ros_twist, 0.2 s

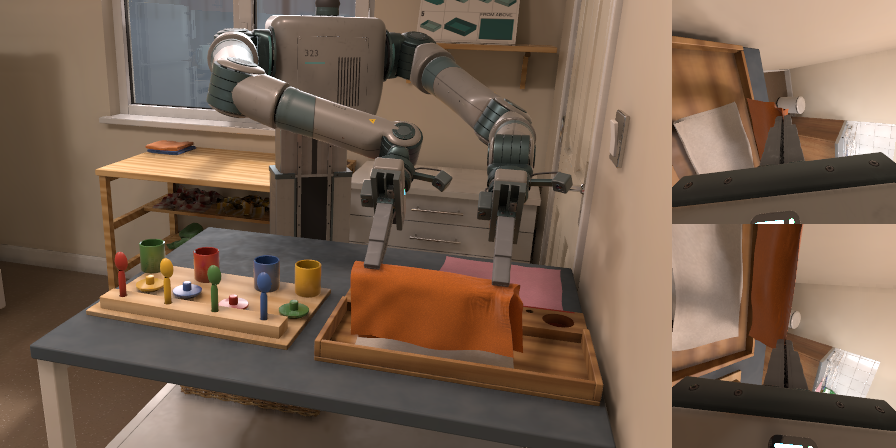R 880 -121 154, 72 -40 -56, 49 -27 83, 2. L 975 44 152, 72 -41 -56, 49 -27 83, 2. Base. Camera 1738 -414 505, -92 25 -30, 25 97 3

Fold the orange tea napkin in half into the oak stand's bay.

right_twist: {linear: {x: -0.001, y: 0.002, z: 0.001}, angular: {x: 0.00, y: 0.00, z: 0.00}}
right_gripper: {position: 0.004}
left_twist: {linear: {x: -0.002, y: 0.002, z: 0.002}, angular: {x: 0.00, y: 0.00, z: 0.00}}
left_gripper: {position: 0.005}
cmd_vel: {linear: {x: 0.000, y: 0.000}, angular: {z: 0.00}}
